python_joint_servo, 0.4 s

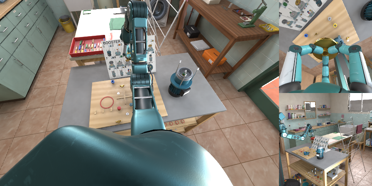R joints -39 63 85 19 -110 165, 489 371 326, 0 0 -100, -40 -92 0, 16, tips 0 -16 135, 14 8 136, -14 8 136. Torso joints 623. Base. Head 34 57. Camera 88 39 725, 45 31 -84, 56 -83 0
arm.servo_j([-0.675, 1.099, 1.485, 0.331, -1.925, 2.877])
arm.gripper.move(0.016)
arm.move_thumb(0.000, -0.016, 0.135)
arm.move_index(0.014, 0.008, 0.136)
arm.move_middle(-0.014, 0.008, 0.136)
torso.move(0.623)
base.move(0.000, 0.000, 0.000)
head.move(0.600, 0.999)

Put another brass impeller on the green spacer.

arm.servo_j([-0.481, 1.053, 1.564, 0.341, -1.961, 2.876])
arm.gripper.move(0.001)
arm.move_thumb(0.000, -0.009, 0.131)
arm.move_index(0.000, 0.002, 0.127)
arm.move_middle(0.001, 0.002, 0.125)
